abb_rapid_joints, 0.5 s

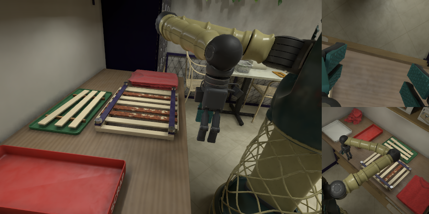R joints 105 63 77 130 96 86 -63, 557 -242 151, 0 1 -100, 78 63 0, 90. Torso joints 636. Base. Camera 971 -38 457, -62 -61 -49, -73 68 8
MoveAbsJ [105.5,62.7,77.4,130.1,96.5,86.1,-62.5], vmax, fine, tool0;
g_MoveTo 89.9;
Set_torso [636.4];
Set_base [0.0,0.0,0.0];

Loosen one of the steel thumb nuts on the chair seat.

MoveAbsJ [104.6,76.4,74.3,130.6,91.4,86.8,-53.3], vmax, fine, tool0;
